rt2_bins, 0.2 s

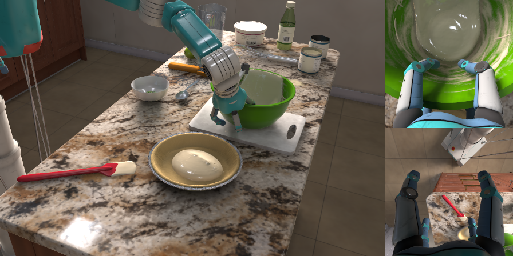R 352 44 231, 0 0 -100, 0 100 0, 126, tips 0 -73 123, 72 0 123, 0 72 123, -72 0 123. L 461 643 62, -27 39 -88, 25 91 32, 51, tips 0 32 124, 31 0 123, 0 -32 123, -31 0 123. Camera 1230 194 598, -77 33 -54, 38 93 3

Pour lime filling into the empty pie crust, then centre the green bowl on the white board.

0 128 128 128 128 128 128 0 128 128 128 128 128 128 128 128 128 128 128 128 128 128 128 128 128 128 164 128 124 128 125 128 128 128 132 128 131 128 128
